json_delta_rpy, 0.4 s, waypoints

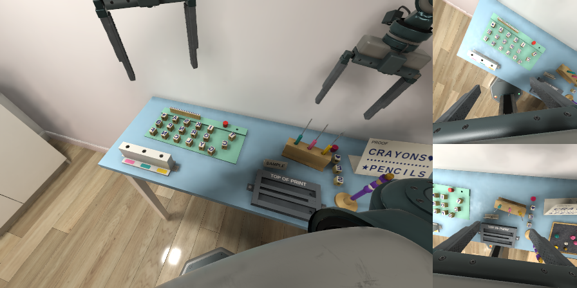R 369 -503 289, 2 14 -99, -64 -76 -12, 128. L 521 -50 416, 0 0 -100, 0 -100 0, 128. Base. Camera 124 -29 633, 57 -21 -80, -35 -94 0

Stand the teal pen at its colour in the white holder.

{"right": {"position": {"x": 15.2, "y": 14.1, "z": -5.6}, "rotation": {"roll": -0.9, "pitch": 1.7, "yaw": -4.5}}, "left": {"position": {"x": 0.0, "y": 0.0, "z": -0.2}, "rotation": {"roll": -0.1, "pitch": 0.0, "yaw": 0.0}}, "base": {"forward": 0.1, "left": 0.1, "turn_left": 0.0}}
